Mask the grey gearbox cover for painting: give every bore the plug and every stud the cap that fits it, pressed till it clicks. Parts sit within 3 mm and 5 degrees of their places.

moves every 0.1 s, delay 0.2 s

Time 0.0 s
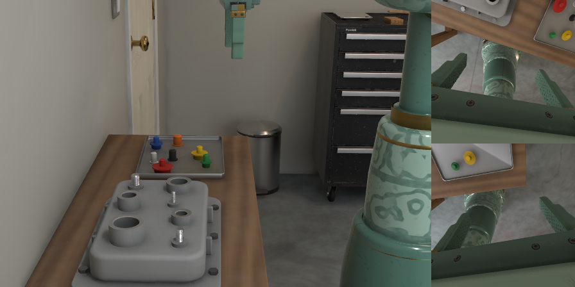C519 R511562629499600500492500600110e583510635 L510551539501600499492501600110e575505512

hold
B502504505
B505513516
B510525532
R499499495 B514538547
B518548559
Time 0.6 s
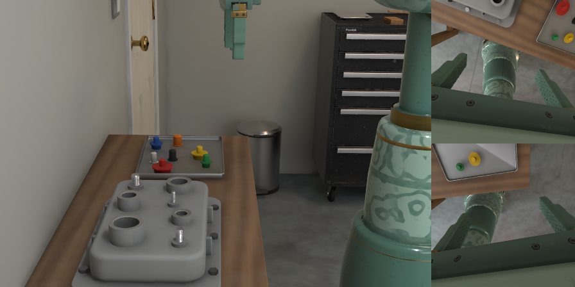C519 R508562624499600499489501599110e581510632 L510551534500600499489501599110e575505509

B520554566
B520557570
B519557569
L503498502 B519553565
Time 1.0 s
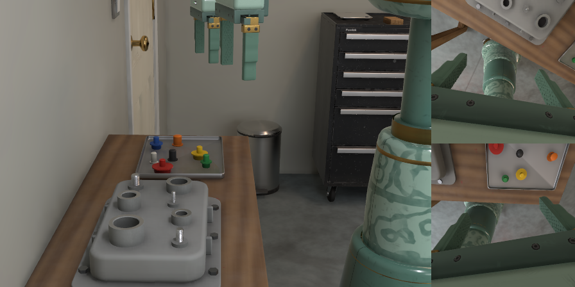C519 R493562581499600500471500596110e565510607 L511551492501600500471501596110e580505484

B517545557
B513536545
B509525531
B505511514
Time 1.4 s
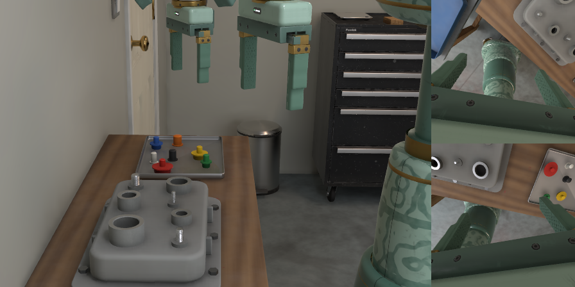C519 R487561536499600500454500589110e552510574 L521551453501600500453500589110e590505457

hold
hold
hold
hold
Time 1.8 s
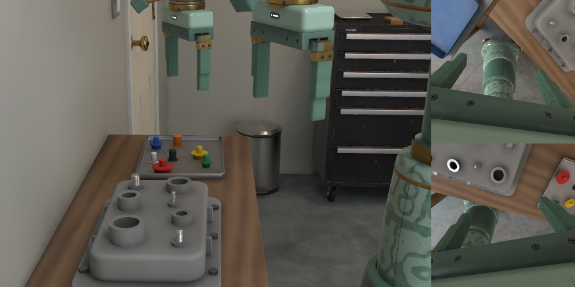C519 R486561528499600500451500587110e550510564 L524551446501600500450500587110e595505449

hold
hold
hold
hold
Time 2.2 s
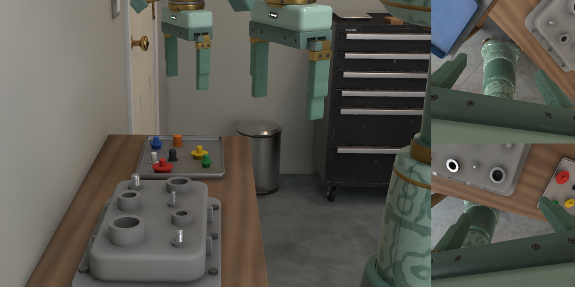C519 R486561528499600500451500587110e550510564 L524551445501600500450500587110e595505449

Le500500495
Le500498481
Le500495469
L500499499e498492465
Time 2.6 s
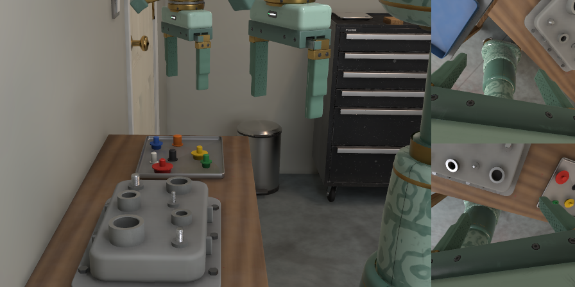C519 R486562528499600500451500587110e550510564 L523551446501600500450501587110e595505448

L500499500e496489464
Le495487465
Le493484466
Le492481467
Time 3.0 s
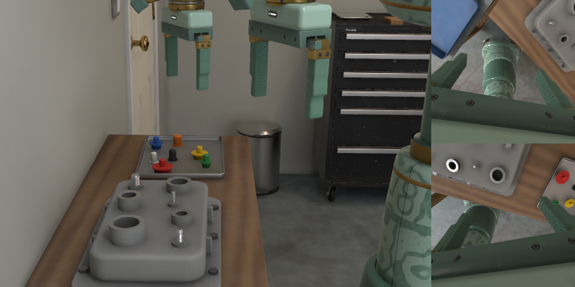C519 R486562528499600500451500587110e550510564 L523551446501600499450501587110e594502434

Le490479470
R501499504500500500460 L501498499e492482477
R502497512500500500460 L501495499e496490487
R504494525500501500460 L502490499
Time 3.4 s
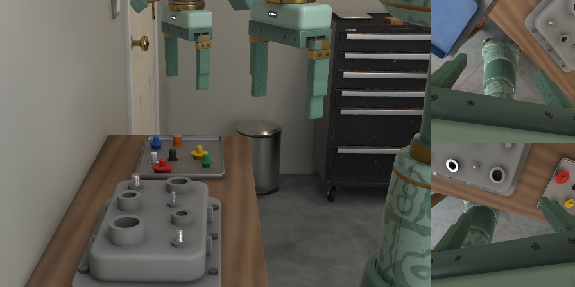C519 R486562528499600500451500587107e550510564 L524551446501600499450501587110e591494421

R506491539500502500460 L504486499
R507489548500502500476 L504481498
R508489551500502499500 L505478497
R508489552500502499500 L505476496
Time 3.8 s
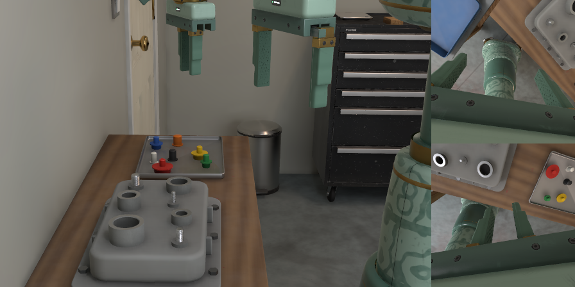C519 R488559541499600500452500588028e553511570 L525547445501600500450500587110e590491416

R507489552500503499500 L505475495
R507489553 L505475495
R508488553500502500500 L506475496
R508489551500502500500 L505477497
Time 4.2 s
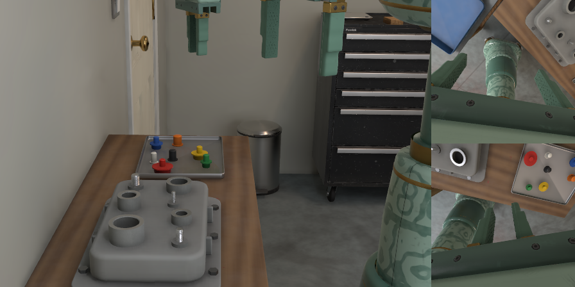C519 R491554563500600499455501589028e559509583 L527536443500600500450500587110e591487411

R507490546501502500500 L505481497
R505492538501502499500e507492515 L504485497
R504494525 L502490498
R502497513 L501494498
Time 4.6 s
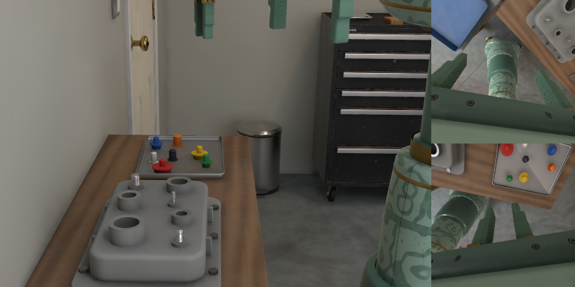C519 R493549585500600500458500591028e564504595 L529527442500600500450500587110e590483406

R501499505
hold
hold
hold
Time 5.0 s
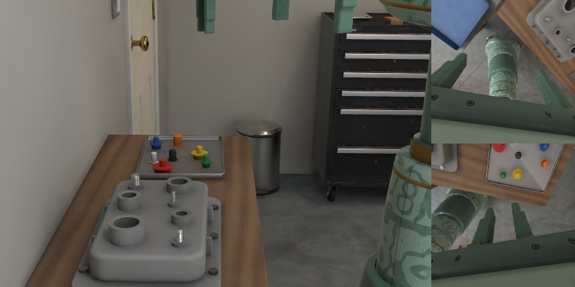C519 R494548590500600500458500591028e565503598 L529525441501600500450500587110e590480405

R500502500e500500505 L500502500
R500507500e500499513 L500506500e497498494
R500512500e499502517 L500511501e496498491
R501516500e499505517 L500515500e496503491
R501520500e499508516 L500520500e497508493
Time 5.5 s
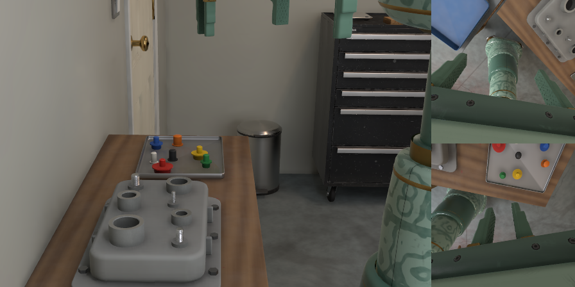C519 R494550590500600500458500591028e565503600 L529527441501600500450501587110e590481404

R500524501e498509515 L500524500e497511494
R500524501e498511513 L500525500e498513496
R501522500e499512511 L500522500e498514496
R500521500e498513509 L501521500e498514497
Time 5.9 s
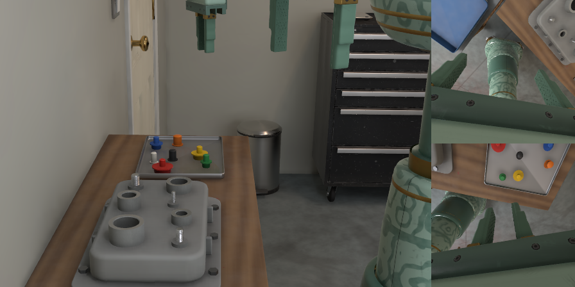C519 R494560590501600500458500591028e564506607 L529536441501600500450501587110e588483401

R500519500e498513508 L501519500e498514497
R501520500500501500500e498513508 L500520499e498515497
R500520500e498513508 L500521500e498516498
R500520500e498513508 L500519500e498515498
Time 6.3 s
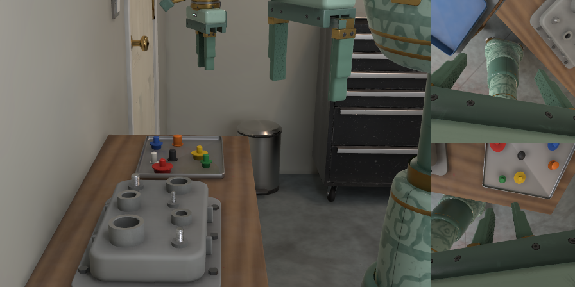C519 R494569590501600500458500591028e563511611 L529546441501600500450501587110e588490399

R500520501e498513507 L500520500e498516498
R501520500e498513507 L500520500e498516498
R500519500e498513507 L501519500e498515497
R500519500e497513507 L501520500e498516497
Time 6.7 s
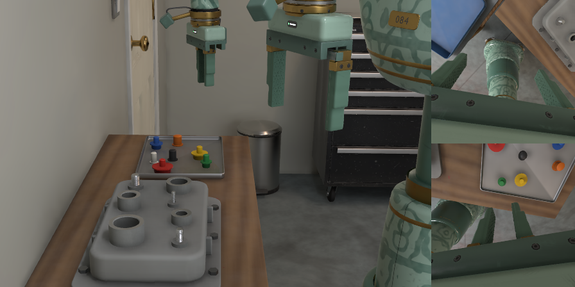C519 R494578590501600500459500591028e562517614 L529555441501600500450501587110e587496398

R500521500e497513507 L500521500e498517498
R500521501e497513506 L500521500e498517498
R500519501e497513506 L500519500e498516498
R501520500e497512506 L500520500e498517498
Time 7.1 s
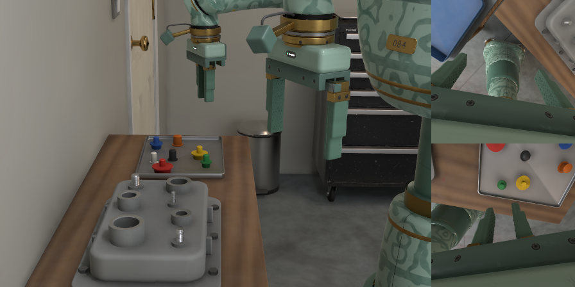C519 R494587590501600500459500591028e560523617 L529564441501600500450501587110e586504397

R501520500e497512506 L501520500e498516498
R500519500e496511506 L501519500e498515497
R500519500e495511506 L500519500e497515498
R500520500e495510507 L500520500e497515498
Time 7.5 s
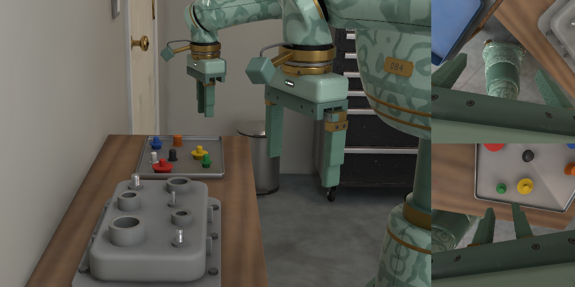C519 R494596590501600500459500591028e559528620 L529573441501600500450501587110e585511396

R500520500e495509507 L500520500e497515498
R500518500e494507508 L500518500e497513497
R501514500e494504509 L501514500e496511496
R501509500e493500509 L500509500e496506496
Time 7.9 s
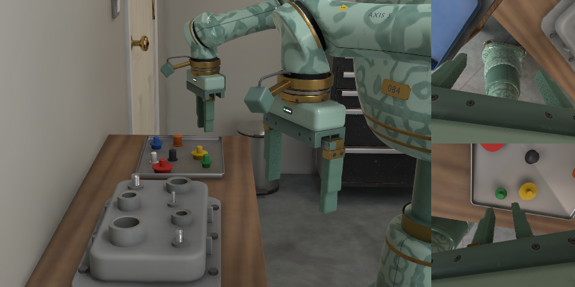C519 R494605590501600500459500591028e556533622 L529581441501600500451501587110e584517395

R500504500e494494507 L500504500e497500498
Re496494503
hold
hold
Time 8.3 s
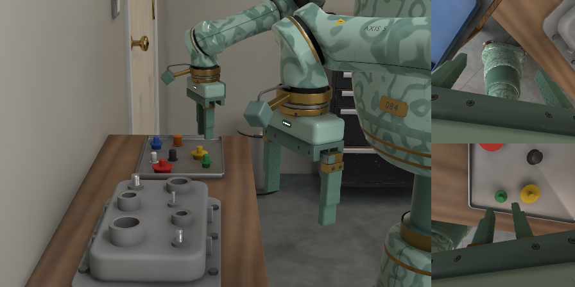C519 R494608589501600500458500591028e553533626 L529584441501600500450501587110e583520394

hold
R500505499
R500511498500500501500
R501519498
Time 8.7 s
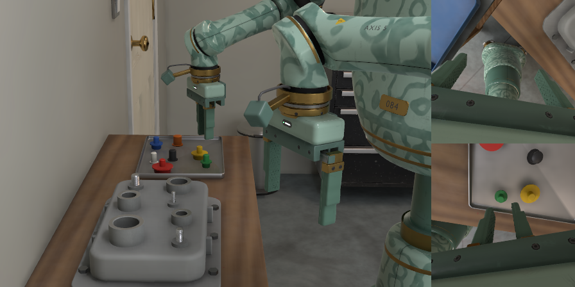C519 R494608589501600500458501591028e553532626 L529585441501600500451501587110e583519394

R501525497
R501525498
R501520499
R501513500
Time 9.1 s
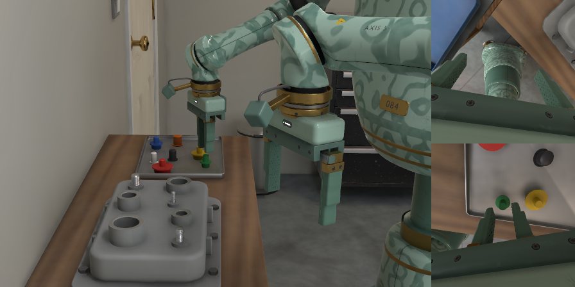C519 R494617589500600500459500591028e553537623 L529585441501600500451501587110e583520394

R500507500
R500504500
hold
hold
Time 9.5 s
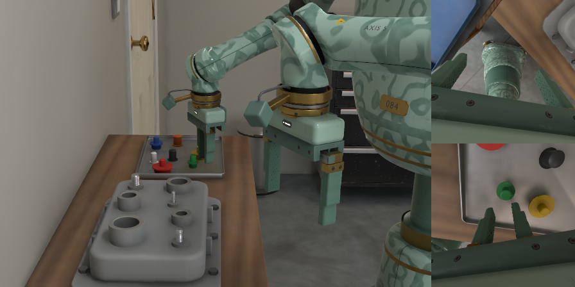C519 R494622588500600500458500591028e554540621 L529585441501600500451501587110e583520394

hold
R500491500
R499482500
R492474500
R484472499
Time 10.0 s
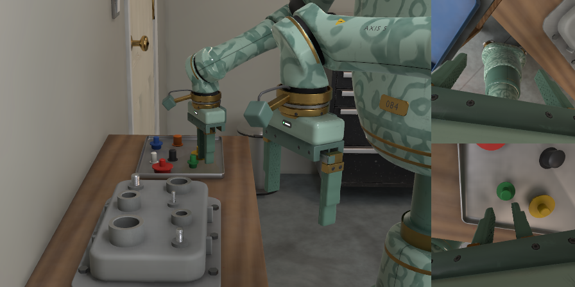C519 R494621588500600500459500591028e553540621 L529585441501600500451501587110e583520394

R482479499
R485489499
R492496500501500500500e493502497
R498499500
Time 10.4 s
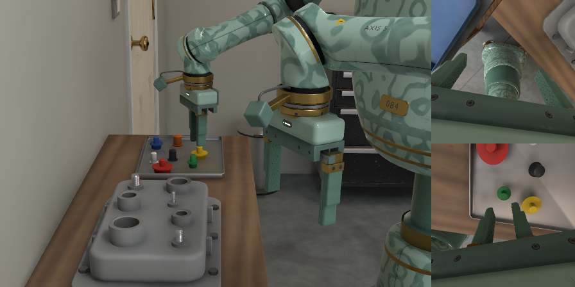C519 R489611588500600500458500591028e548534624 L529585441501600500450501587110e583520394

hold
hold
R500508500
R501517500
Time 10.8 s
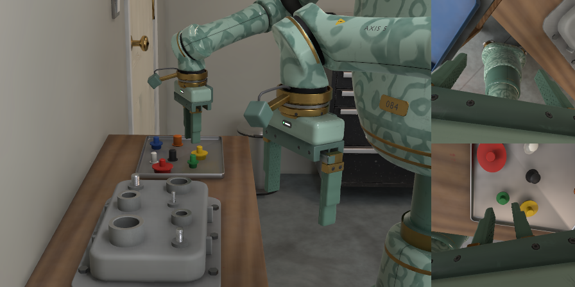C519 R487610588500600500459499591028e547534623 L529585441501600500451501587110e583520394

R501523500
R501525499499500500500
R500520499
R500513500500499500500
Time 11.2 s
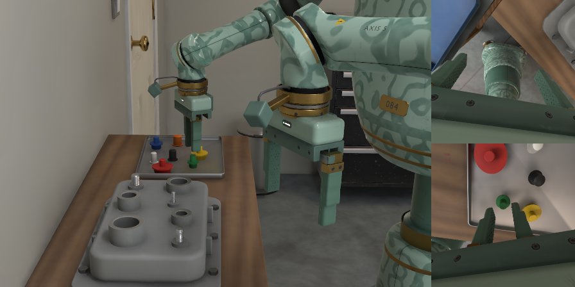C519 R487616588500600500459500591028e547538621 L529585441501600500451501587110e583520394

hold
hold
hold
hold
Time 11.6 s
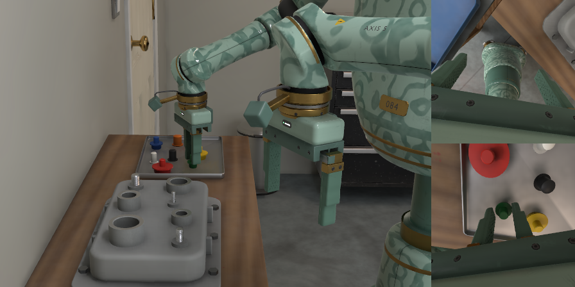C519 R487623588500600500458500591028e547542618 L529585441501600500451501587110e583520394

R500500500500500500472
hold
hold
hold
R501498500
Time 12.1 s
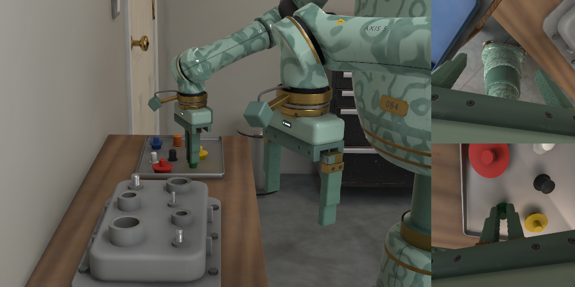C519 R487623588500600500458500591012e547542618 L529585441501600500450501587110e583520394

R500492500
R500484499
R500477489
R499472477e492493502
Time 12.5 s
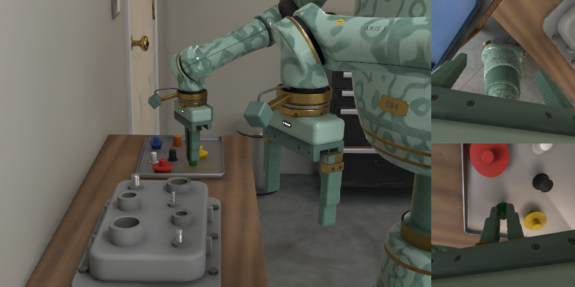C519 R487620588500600500458500591012e547541619 L529585441501600500451501587110e583520394

R498473464
R498476455
R498479449
R498483448
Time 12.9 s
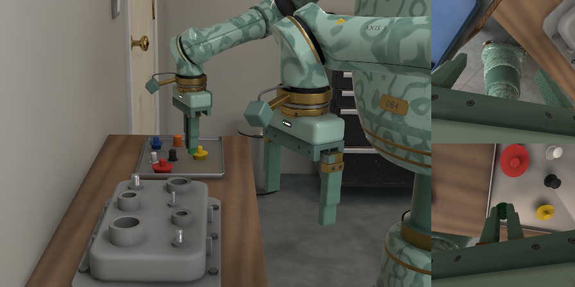C519 R486609576500600500458500591012e544538620 L529585441501600500451501587110e583519394

R498486447e477518473
R498487447e478520469
R498489446e477519465
R499490446e478517461
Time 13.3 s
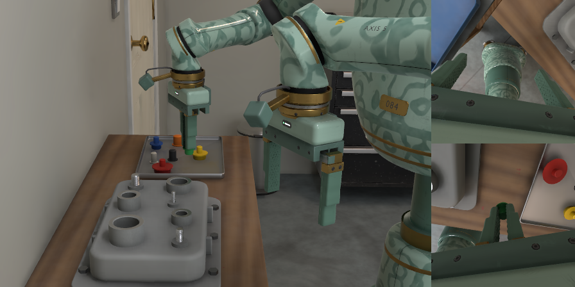C519 R486602554500600500458500591012e533542611 L529585441501600500451501587110e583520394

R499492445e479516458
R498494445e481514455
R498495446e483511454
R498496446e485509452
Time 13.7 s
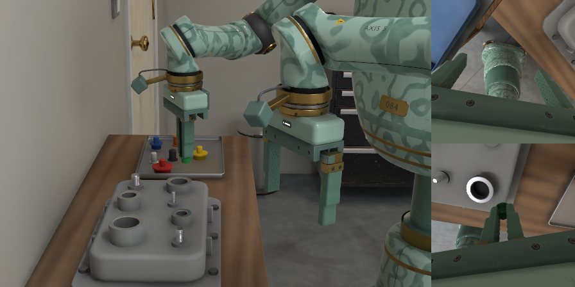C519 R486598530500600500458500591012e524550594 L529585441501600500451501587110e583520394

R499497446e488507451
R499498446e491505450
R499500451
R499501457500500501500
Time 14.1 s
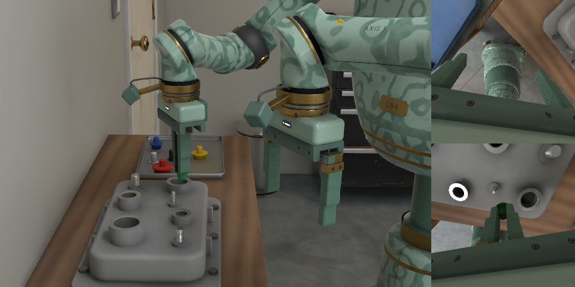C519 R485597506501600500458500591012e517554573 L529585441501600500451501587110e583520394

R500501468
R500501480
R500500492
hold
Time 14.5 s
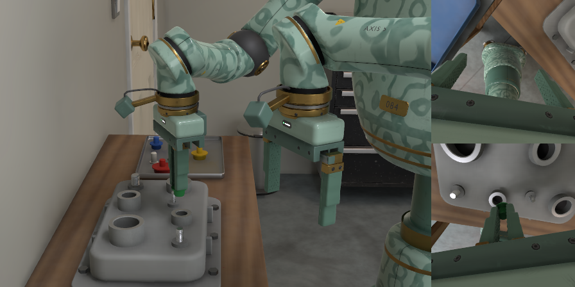C519 R485598490500600501458499591012e515554555 L529585441501600500451501587110e583520394

hold
hold
R502506500
R504513499499500499500
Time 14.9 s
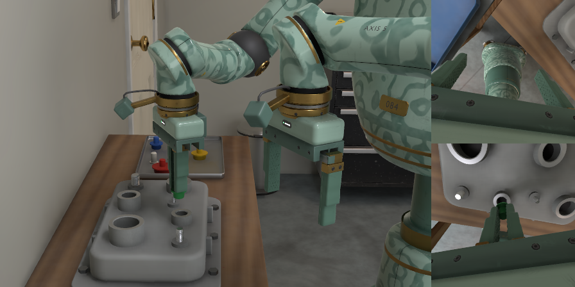C519 R485597489500600500458500591012e515554553 L529585441501600500451501587110e583520394

R504516499
R502516500
R501515501
R501512500
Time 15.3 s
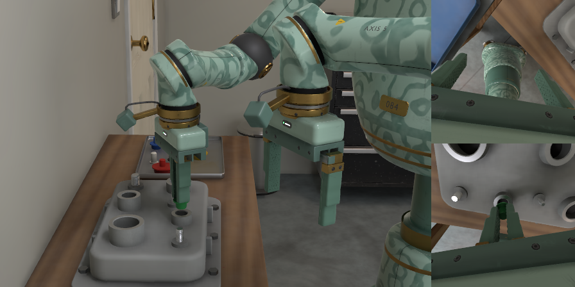C519 R486603488501600499458501591012e517555553 L529585441501600500450501587110e583520394

R501512501
R501514501
R501516501
R501517501
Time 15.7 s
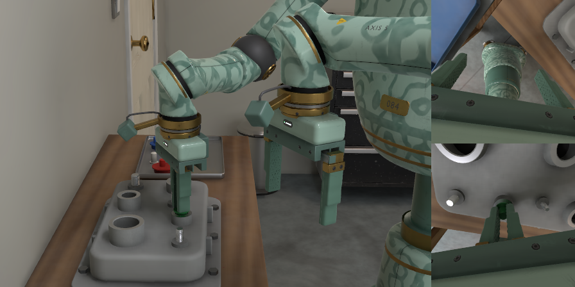C519 R486606488500600499458501591012e518556553 L529584441501600500451500587110e583520394

R501514501
hold
hold
R501508501
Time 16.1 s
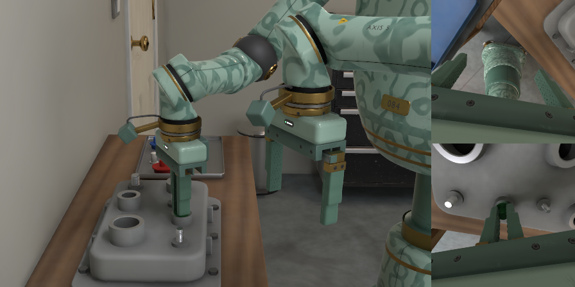C519 R486608488500600499458501591012e518556553 L530584442500600500451500587110e583520394

R501502501500501499514
R501501501
hold
hold
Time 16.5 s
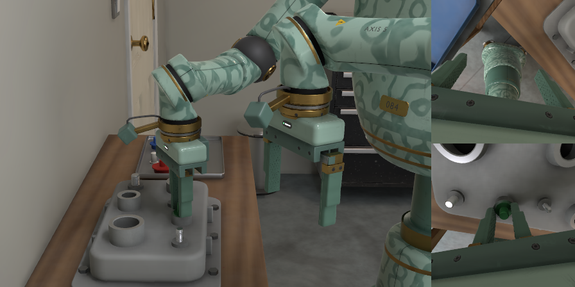C519 R486608488501600499458501591026e519556553 L529585441501600500450500587110e583520394

hold
hold
R500492501
R500484503500500500503
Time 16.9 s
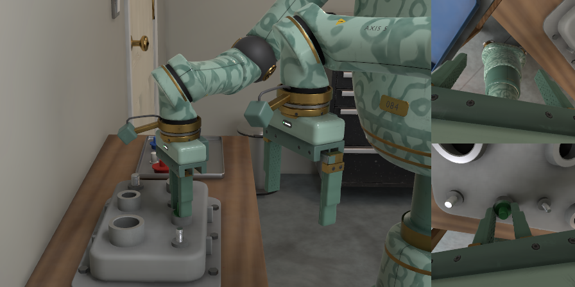C519 R486608488501600499459501591026e519556553 L529585441501600500450500587110e583520394

R501477512500500500503
R501476524
R502482539e500498535
R503490550e505499545
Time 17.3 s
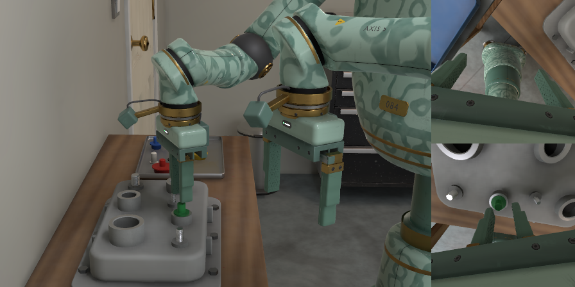C519 R486600492501600499459501591029e517555556 L529585441501600500451500587110e583520394

R504497555
R504501557
R503504556
R503506556e518490548
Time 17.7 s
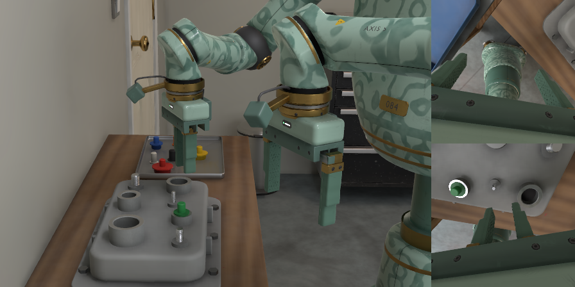C519 R487597513500600499459501591029e518554574 L529585441501600500451500587110e583520394

R504507557e521489546
R504508557e522485544
R503508555e522482541
R503508555e522479538
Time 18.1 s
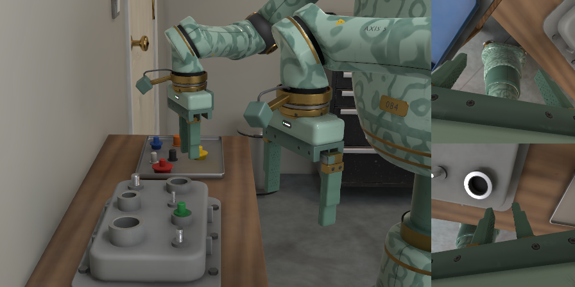C519 R488600537500600499458501591029e526550596 L529585441501600500450500587110e583520394

R504509556e523478535
R504509555e523478531
R504509555e524479527
R504509556e525482522
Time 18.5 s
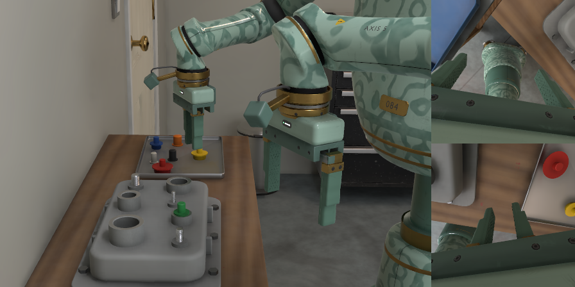C519 R489603561501600499458501591029e535541613 L529585441501600500451500587110e583520394

R504509556e525487517
R504510554e525492512
R504509551501501500500e522494509
R503507546e518497506
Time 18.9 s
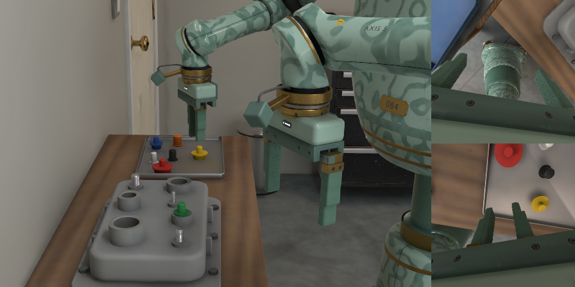C519 R490607585501600499458501591029e546534623 L529585441501600500450500587110e583520394

R503505532
R502504520
R501502509
hold
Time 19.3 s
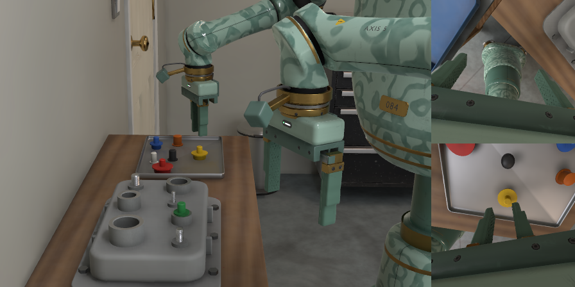C519 R490610602501600499459501591029e554532626 L529585441501600500450501587110e583520394

hold
hold
hold
hold
hold
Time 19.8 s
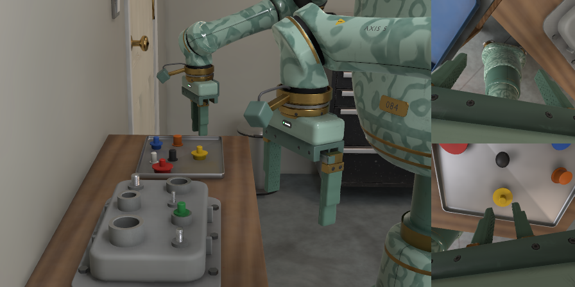C519 R490610603501600500459500591029e555532626 L529585441501600500450501587110e583520394

hold
R500507499
R500516499
R500522499
R500524499500499501500
R500519500
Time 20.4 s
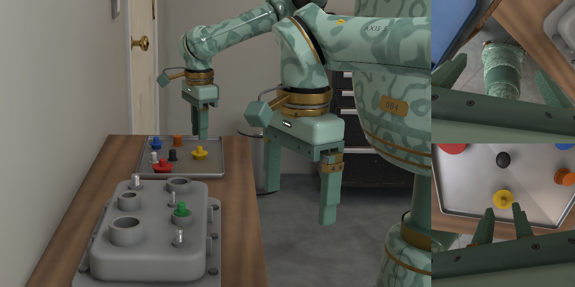C519 R490614603501600500459501591029e554534625 L529585441501600500451501587110e583520394

R500512500
R500505500
hold
hold
